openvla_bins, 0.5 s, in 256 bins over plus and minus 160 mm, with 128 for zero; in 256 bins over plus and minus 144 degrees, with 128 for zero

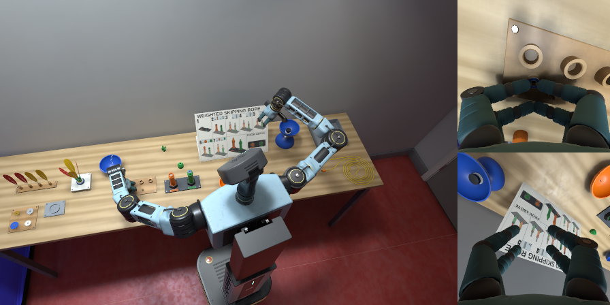R 195 -173 1577, -23 37 90, -69 59 -41, 42, tips 19 -29 131, 19 29 131, -19 29 131, -19 -29 131. L -562 227 1658, -1 60 80, 90 -35 27, 7, tips 19 12 108, 19 -12 108, -19 -6 108, -19 6 108. Base. Camera 1541, 4 -54 -84

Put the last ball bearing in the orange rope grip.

128 128 128 128 128 128 95 128 128 128 128 128 128 128 128 128 128 128 128 142 112 109 128 131 132 0 128 126 127 128 131 126 128 131 126 128 125 126 128 128 128
